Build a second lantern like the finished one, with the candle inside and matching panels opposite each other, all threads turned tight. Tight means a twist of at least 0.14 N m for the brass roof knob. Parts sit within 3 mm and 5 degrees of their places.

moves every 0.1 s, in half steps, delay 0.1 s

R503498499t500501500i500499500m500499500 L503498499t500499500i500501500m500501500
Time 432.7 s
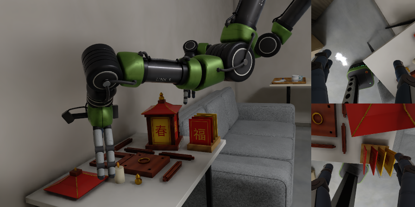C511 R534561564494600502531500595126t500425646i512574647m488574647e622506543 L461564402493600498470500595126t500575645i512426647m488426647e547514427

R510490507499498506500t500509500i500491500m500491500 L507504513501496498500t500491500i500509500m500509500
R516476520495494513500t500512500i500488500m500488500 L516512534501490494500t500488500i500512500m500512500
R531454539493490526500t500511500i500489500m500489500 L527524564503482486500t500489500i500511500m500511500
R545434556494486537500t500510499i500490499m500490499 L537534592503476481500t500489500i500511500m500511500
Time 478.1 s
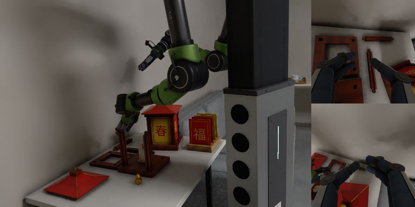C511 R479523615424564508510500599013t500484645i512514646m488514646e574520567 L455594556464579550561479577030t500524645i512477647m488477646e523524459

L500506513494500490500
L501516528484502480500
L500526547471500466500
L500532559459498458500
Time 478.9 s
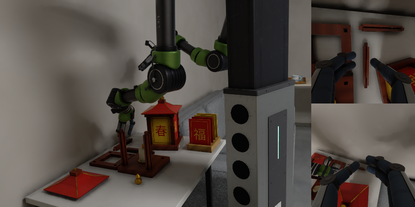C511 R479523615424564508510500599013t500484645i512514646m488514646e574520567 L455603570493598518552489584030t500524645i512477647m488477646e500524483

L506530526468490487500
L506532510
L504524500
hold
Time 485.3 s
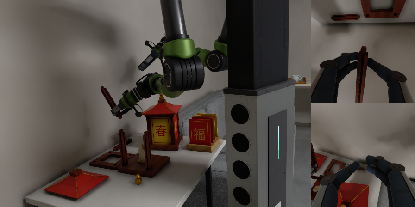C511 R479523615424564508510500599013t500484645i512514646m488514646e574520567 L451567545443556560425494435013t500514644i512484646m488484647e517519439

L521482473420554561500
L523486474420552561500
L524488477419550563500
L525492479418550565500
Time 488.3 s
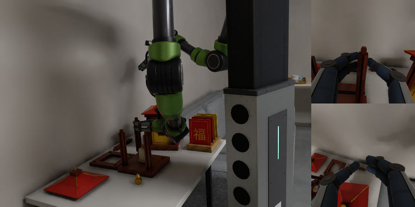C511 R479523615424564508510500599013t500484645i512514646m488514646e574520567 L472584545411501545545501589013t500515645i512484646m488484646e505521444

L502512501
L501514498
L501512498
L501514498
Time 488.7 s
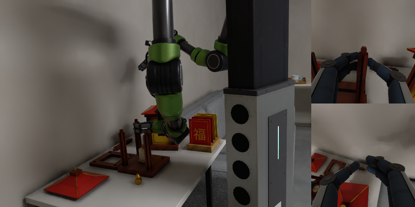C511 R479523615424564508510500599013t500484645i512514646m488514646e574520567 L472586545410502544544500590013t500515645i512484646m488484646e505522447

L501514498
L503514499t500478490m500522489
L503510499
hold
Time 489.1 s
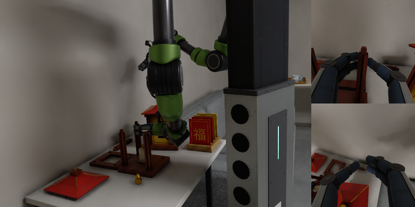C511 R479523615424564508510500599013t500484645i512514646m488514646e574520567 L472588545410502544544500590013t500515645i512485646m488485646e505522449

L501504498
hold
hold
L501500498
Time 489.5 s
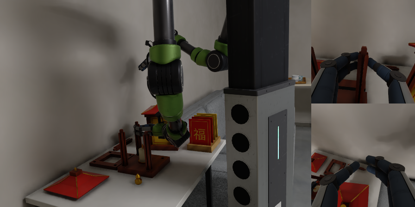C511 R479523615424564508510500599013t500484645i512514646m488514646e574520567 L472588545410501544544501590013t500515645i512485646m488485646e505523449

hold
hold
L501500498
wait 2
Lt500485494i500514494m500515494
Lt500496499i500503499m500504499
Lt500501500i500499500m500499500
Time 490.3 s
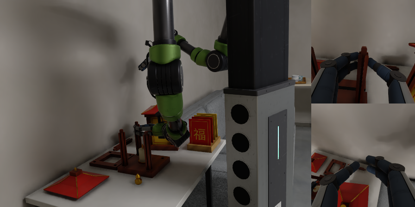C511 R479523615424564508510500599013t500484645i512514646m488514646e574520567 L472588545410502544544501590016t500516645i512483646m488483647e505522449

Lt500502500i500498500m500498500
Lt500503500i500497500m500497500
Lt500505500i500495500m500495500
Lt500508500i500493500m500493500
hold
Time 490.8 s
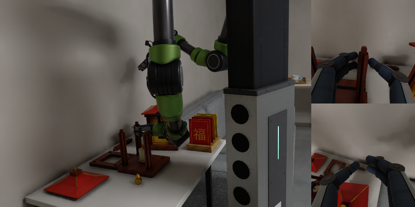C511 R479523615424564508510500599013t500484645i512514646m488514646e574520567 L472589545410502544544501590026t500522645i512478646m488479647e505522449

hold
hold
hold
hold
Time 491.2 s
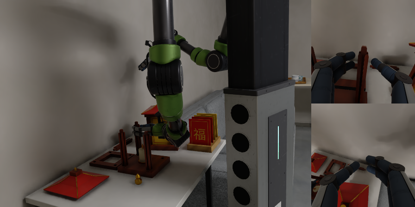C511 R479523615424564508510500599013t500484645i512514646m488514646e574520567 L472588545410502544544500590034t500526645i512475646m488475647e505522449

hold
hold
hold
L510496494m500501500
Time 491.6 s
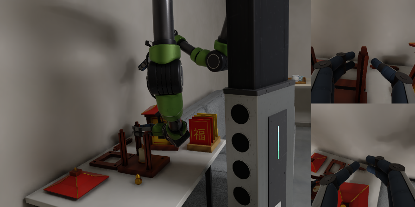C511 R479523615424564508510500599013t500484645i512514646m488514646e574520567 L472588545410502544544500590034t500526645i512475646m488475647e505522449

L519494490t500494499i500504500m500505499
L528492486t500498500i500502500m500502500
L531492485t500494498i500505499m500505499
L534492484t500501500i500500501m500499500
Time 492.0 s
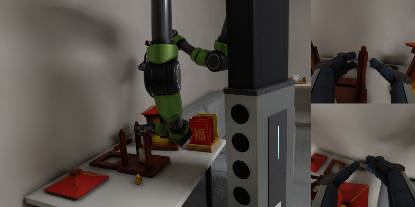C511 R479523615424564508510500599013t500484645i512514646m488514646e574520567 L476587543410502544544500590027t500522645i512478646m488478646e502522448

L534490484t500502501
L532486490503494495500
L531480501507486488500
L528472520513472475500i500500499
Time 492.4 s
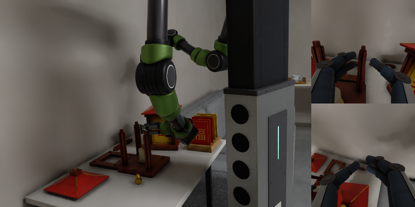C511 R479523615424564508510500599013t500484645i512514646m488514646e574520567 L481585541409504541541498591030t500524646i512477647m488477646e497522449

L521468536520458463500
L512464550524448456500
L503464554524444451500
L492466557522444451500
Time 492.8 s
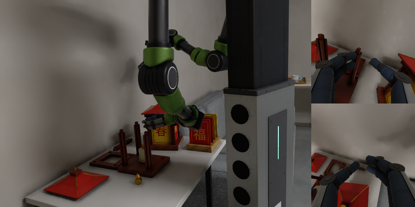C511 R479523615424564508510500599013t500484645i512514646m488514646e574520567 L483580548404523517512480597030t500524646i512477646m488477646e502524457

L480470558521444448500
L464476558519444447500
L449482557519446444500
L432496554515450442500
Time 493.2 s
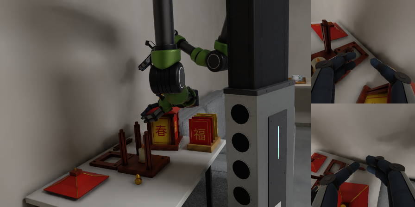C511 R479523615424564508510500599013t500484645i512514646m488514646e574520567 L478577558415552490472471592030t500524646i512477646m488477646e508525468

L420508552516454441500
L410522549517460439500
L404534548520466438500
L399548548525472436500
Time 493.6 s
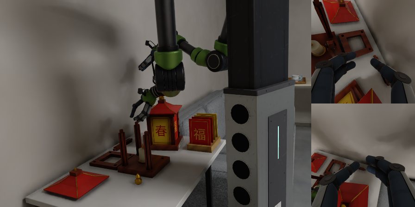C511 R479523615424564508510500599013t500484645i512514646m488514646e574520567 L464581566443579478441480578030t500524646i512477646m488477646e509525480

L401558549531474437500
L408562553539474439500
L416566555543474441500
L424566552548472444500
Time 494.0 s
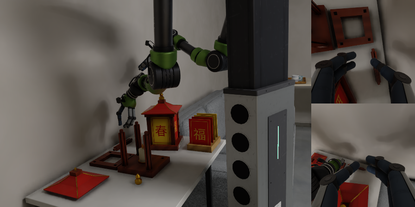C511 R479523615424564508510500599013t500484645i512514646m488514646e574520567 L449592576479597490424491564030t500524646i512477646m488477646e503523490

L434564546548470449500
L448562538543472457500
L464558529533478468500
L481550515521486482500
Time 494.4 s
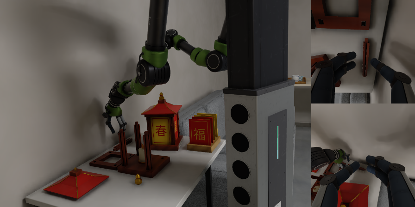C511 R479523615424564508510500599013t500484645i512514646m488514646e574520566 L439603584506599513413499549030t500524646i512477646m488477646e494521498

L493540505
L500524500504498497500
hold
hold
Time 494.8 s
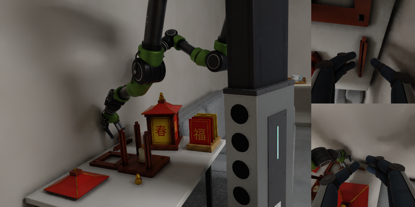C511 R479523615424564508510500599013t500484645i512514646m488514646e574520566 L438609585510598518411500546030t500524646i512477646m488477646e491519500

hold
L501510498t500499499i500499500
L501520498t500495499i500502500m500502500
L502534496t500499500i500501500m500501500
L503540499t500494498i500504499m500504499
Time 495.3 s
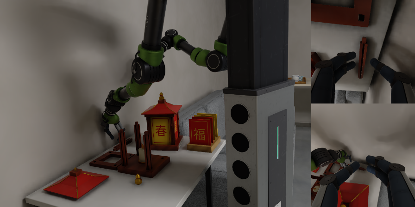C511 R479523615424564508510500599013t500484645i512514646m488514646e574520566 L438611585510598518412500547027t500522645i512478646m488478646e490519501

L502544496t500501500i500501500m500500501
L501544498
L501538498t500503501i500499501m500499501
L501530498
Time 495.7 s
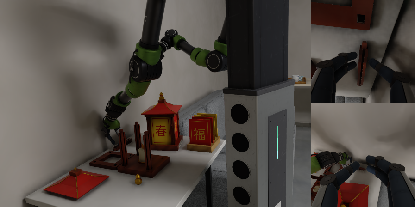C511 R479523615424564508510500599013t500484645i512514646m488514646e574520566 L438619585510598518412500547026t500522645i512479646m488478647e487516507

L503520499
L503512499
L504506497
hold
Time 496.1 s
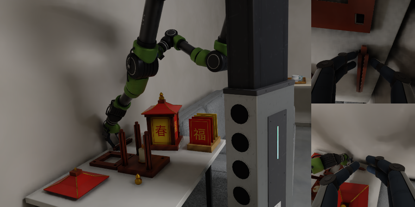C511 R479523615424564508510500599013t500484645i512514646m488514646e574520566 L438622585510598518412500547027t500522645i512478646m488478647e485514510

L502502496
hold
hold
L500502496502500501500t500496501i500504501m500506500
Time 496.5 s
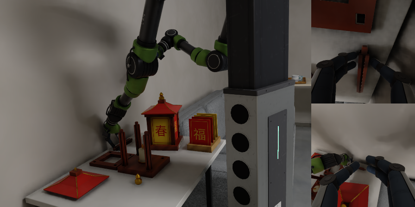C511 R479523615424564508510500599013t500484645i512514646m488514646e574520567 L438623585510598518412500547027t500522645i512479646m488478647e485514510

Li500504501
Lt500495500m500506500
L502502496t500494499i500505500m500506499
Lt500498499m500501499
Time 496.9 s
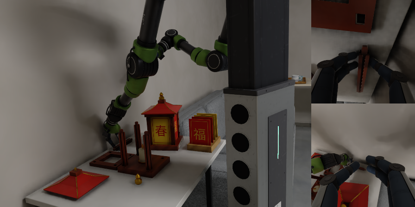C511 R479523615424564508510500599013t500484645i512514646m488514646e574520567 L439622585510598518412500547020t500518646i512480646m488483647e485514510

Li500505500
L499502497
Lm500501500
Li500505500
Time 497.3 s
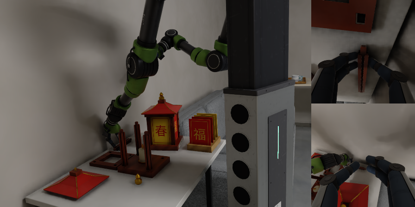C511 R479523615424564508510500599013t500484645i512514646m488514646e574520567 L439622585510598518412500547018t500518645i512481646m488483647e485514510

Lt500500501
Lt500491497i500506498m500508497
Lt500481492i500513495m500515494
Lt500475486i500519492m500520491
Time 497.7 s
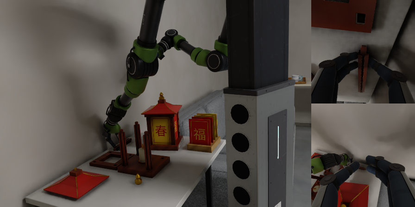C511 R479523615424564508510500599013t500484645i512514646m488514646e574520567 L439623585510598518411500546015t500516645i512483646m488484646e485514510

Lt500477487m500520491
Lt500478489i500519493m500521491
hold
hold
L500490496
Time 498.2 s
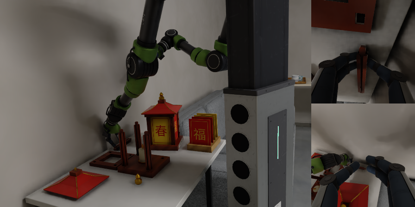C511 R479523615424564508510500599013t500484645i512514646m488514646e574520567 L438623585510598518411500547013t500514643i512483646m488484646e485514510

L500480496
L499466497t500481491i500518493m500520491
L504456497498502504500t500486495i500514496m500516494
L511444492491512513500
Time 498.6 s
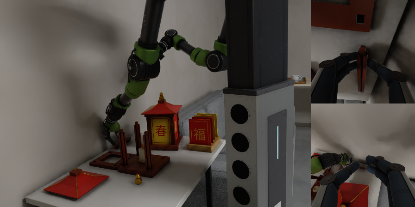C511 R479523615424564508510500599013t500484645i512514646m488514646e574520566 L438618585509598518412500547014t500514644i512483646m488484646e488517505

L521438486484524525500i500514495
L529430479475536539500t500482492i500515494m500518493
L535424473471542550500t500480490i500517493m500519492
L537420470467544557500t500477489i500519492m500521491
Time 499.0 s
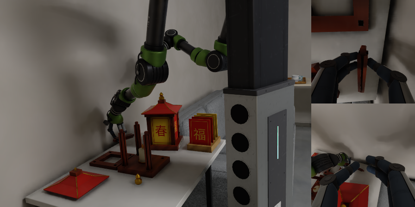C511 R479523615424564508510500599013t500484645i512514646m488514646e574520566 L442607582492599505422490562014t500515644i512484646m488484646e497522496

L541418465467544562500t500478489
L545420463469542563500m500521490
L549422460468542564500
L551426459470544564500
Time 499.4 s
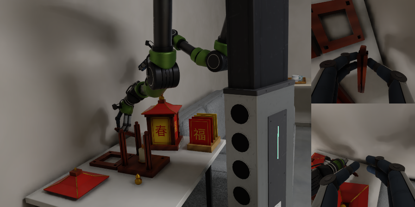C511 R479523615424564508510500599013t500484645i512514646m488514646e574520567 L448593576456590494447480582013t500514644i512484646m488484646e506525484

L553432460470544564500
L560436460472546565500
L567440459473548563500
L578444456478550563500
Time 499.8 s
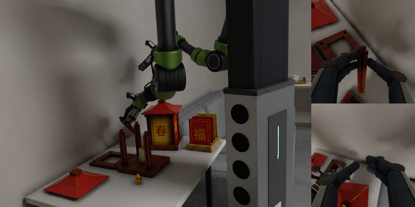C511 R479523615424564508510500599013t500484645i512514646m488514646e574520567 L457581569425566497479481596013t500514644i512484646m488484646e509526471

L588446454481554560500
L597452454486558556500
L601460456489562551500
L593468461491558543500
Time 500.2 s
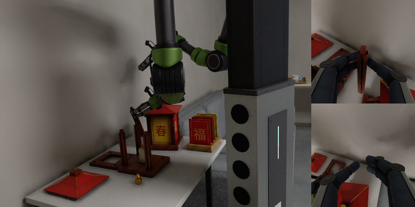C511 R479523615424564508510500599013t500484645i512514646m488514646e574520567 L473572563409537520517490598013t500514644i512484646m488484646e506524454

L583476467492552536500
L567482477495542527500
L551490482497532519500
L531494489499518511500
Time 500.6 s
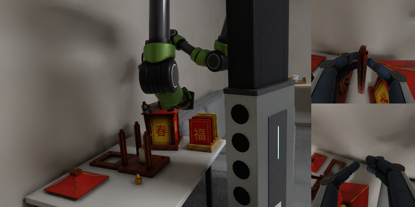C511 R479523615424564508510500599013t500484645i512514646m488514646e574520567 L485568558413522543544499590013t500514644i512484646m488484646e499521445

Lt500484493i500515494m500517493
Lt500486495i500513495m500516494
hold
hold
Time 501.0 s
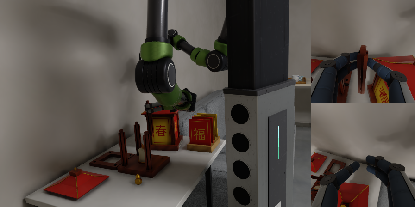C511 R479523615424564508510500599013t500484645i512514646m488514646e574520567 L487568558414520546547500588014t500515644i512484646m488484646e498520444

B496499500
B485495500
B470490500
B457487500
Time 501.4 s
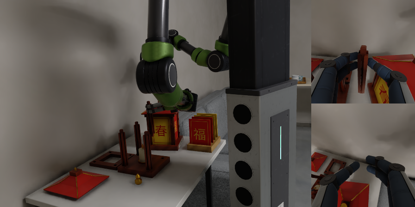C511 R482524613424565508510500599013t500484645i512514646m488514646e580520563 L491568555414521546547500588014t500515645i512484646m488485646e503520440

B450485500
B450485500
B457487500
B471491500
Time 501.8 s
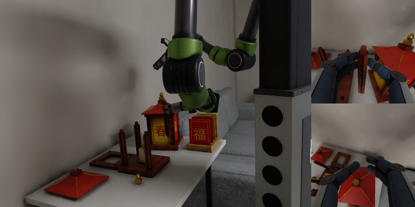C511 R504522598423564508510500599013t500484645i512514646m488514646e598520551 L512567541413520546547500588014t500515645i512484646m488485646e521520428

B488496500
hold
hold
hold
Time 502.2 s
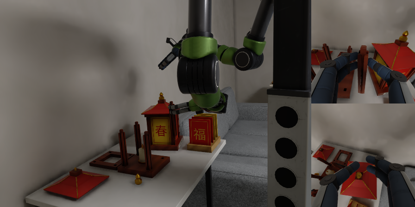C511 R504524599424564508510500599013t500484645i512514646m488514646e600520550 L512568541414521546547500588014t500515645i512484646m488485646e524521427

L506496494500502500500
hold
hold
hold
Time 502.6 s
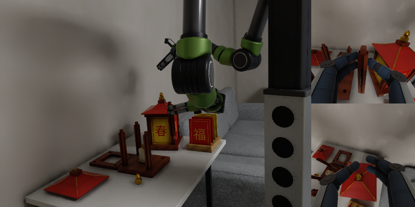C511 R505523597424564508510500599013t500484645i512514646m488514646e600520549 L513567540414521547548500588014t500515645i512484646m488485646e523520426

hold
hold
hold
hold
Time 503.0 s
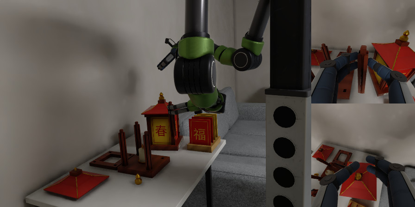C511 R504523598424564508510500599013t500484645i512514646m488514646e600520550 L512568541414521547548500588014t500515645i512484646m488485646e524520426

hold
L488508484502500501500
L469518472502502501500
R500500500 L447532456
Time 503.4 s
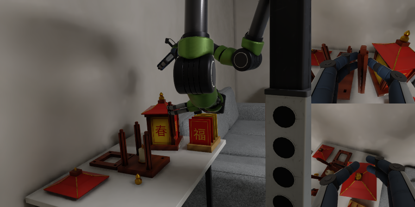C511 R505523598424564508510500599013t500484645i512514646m488514646e600520549 L511569539414520547548500588014t500515645i512484646m488485646e524520425

L438540446
L442548446
L457550457498498499500
L476546473
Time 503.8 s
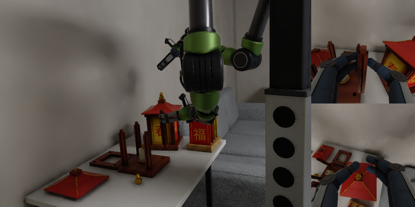C511 R505523598424564508510500599013t500484645i512514646m488514646e600520550 L501577531414520547548500588014t500515645i512484646m488485646e529518418

L490540488
L497526496
hold
hold
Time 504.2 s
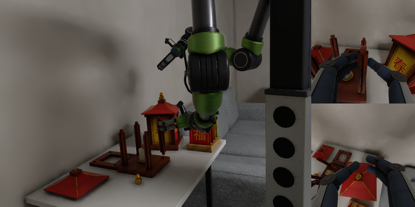C511 R505523598424564508510500599013t500484645i512514646m488514646e600520550 L499582530414521547548500588014t500515645i512484646m488485646e531519419

hold
hold
L503500499499498502500
L502504501498492504500
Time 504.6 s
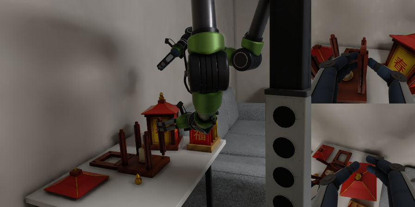C511 R505523598424564508510500599013t500484645i512514646m488514646e600520550 L499582529414521546547500588014t500515645i512484646m488485646e531519420

L502508505495488504500
L502512505493486505500
L501514503493488505500
L502514501
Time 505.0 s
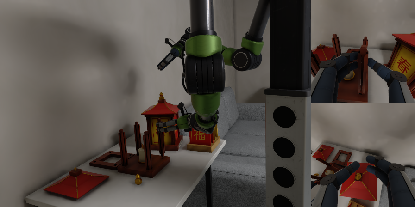C511 R505523598424564508510500599013t500484645i512514646m488514646e600520550 L499584530410520539541505591014t500515645i512484646m488485646e529520424

L501512498
L501512498
L501512498
L501514498
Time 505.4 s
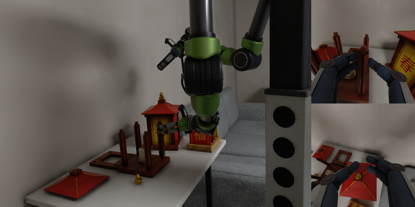C511 R505523598424564508510500599013t500484645i512514646m488514646e600520550 L499586530410519538540506592014t500515645i512484646m488485646e529521427

L503514499
L503514499
L503510499
L501506498
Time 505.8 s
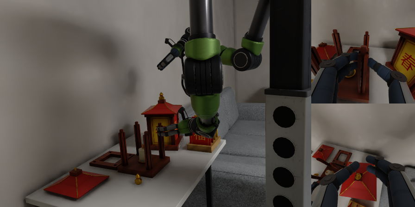C511 R505523598424564508510500599013t500484645i512514646m488514646e600520550 L499589530410519538540506592014t500515645i512484646m488485646e530521428

hold
Lt500483493i500515494m500517493
Lt500480491i500517493m500519492
Lt500478489i500519491m500521490
L501500498
hold
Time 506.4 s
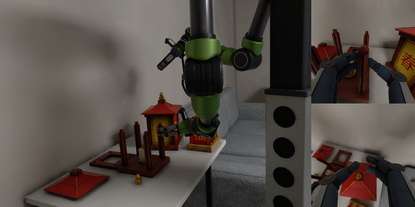C511 R505523598424564508510500599013t500484645i512514646m488514646e600520550 L499589530410519538540505592013t500515644i512484646m488485646e530521428

hold
L501500498
L501498498
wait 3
Lt500479490i500518492m500520491
Lt500490496i500509497m500510496
Lt500501500i500500501m500500501
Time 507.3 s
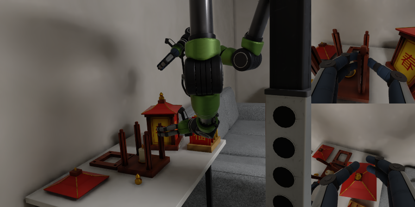C511 R505523598424564508510500599013t500484645i512514646m488514646e600520550 L499589530410520538540505592014t500515644i512484646m488485646e530521428

Lt500501500i500498500m500498500
Lt500502500i500497500m500497500
Lt500503500i500497499m500497499
Lt500507500i500493500m500493500
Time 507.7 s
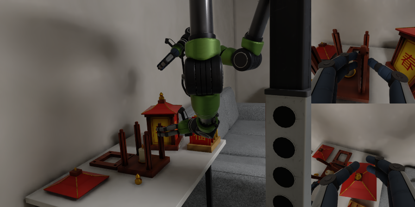C511 R505523598424564508510500599013t500484645i512514646m488514646e600520550 L499589530410520538540505592020t500518645i512481646m488482646e530521428

Lt500507500i500494500
hold
Lt500503501
hold
